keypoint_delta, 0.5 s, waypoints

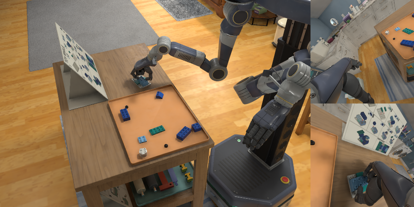R -109 897 1227, -1 100 0, -97 -1 23, 19, tips 18 23 106, 17 70 108, 7 44 66, -10 42 57, -22 41 52. L 317 740 673, 0 100 0, 85 0 53, 96, tips 15 12 123, 21 -106 124, 4 -106 125, -13 -107 122, -28 -104 102. Camera 920, -3 65 76, 100 5 0

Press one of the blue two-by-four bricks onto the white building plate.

R500495500504500499495500501t499500500i500501500m500500507r500498505l501498504 L500500500t500500500
